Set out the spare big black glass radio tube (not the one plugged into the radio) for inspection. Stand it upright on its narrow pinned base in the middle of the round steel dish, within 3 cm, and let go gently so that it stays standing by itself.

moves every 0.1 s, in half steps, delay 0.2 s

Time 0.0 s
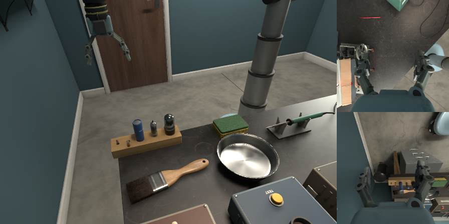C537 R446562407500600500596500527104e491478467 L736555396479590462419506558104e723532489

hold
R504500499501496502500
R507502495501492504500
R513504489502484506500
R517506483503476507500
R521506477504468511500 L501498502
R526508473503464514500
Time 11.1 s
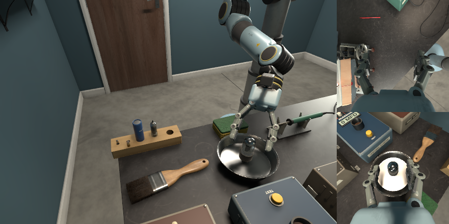C537 R547589338462565434413500549068e557538453 L736555396479590462419506558104e723532488

R528424549
R527418547
R523420541
R517432532
R511450523
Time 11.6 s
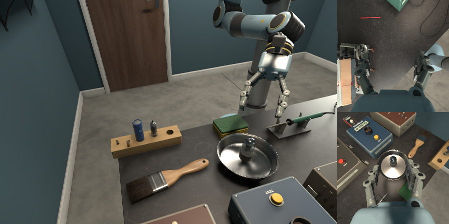C537 R554570349463565434413500549068e554542463 L736555396479590462419506558104e723532488

R508468514
hold
R501496502
hold
hold
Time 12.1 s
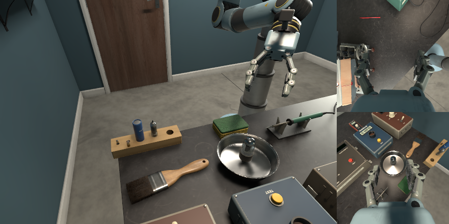C537 R555562353462565434413500549068e554543464 L736555396479590462419506558104e723532488

hold
hold
hold
hold
hold
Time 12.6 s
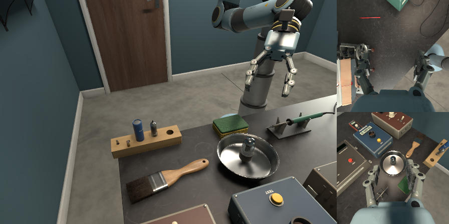C537 R555562353462565434413500549068e554543464 L736555396479590462419506558104e723532489

hold
hold
hold
hold
hold
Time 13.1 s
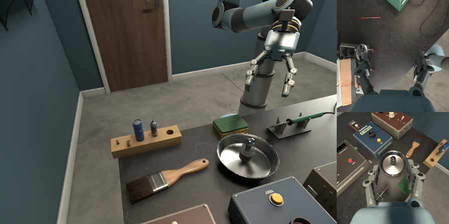C537 R555562353462565434413500549068e554543464 L736555396479590462419506558104e723532489

done
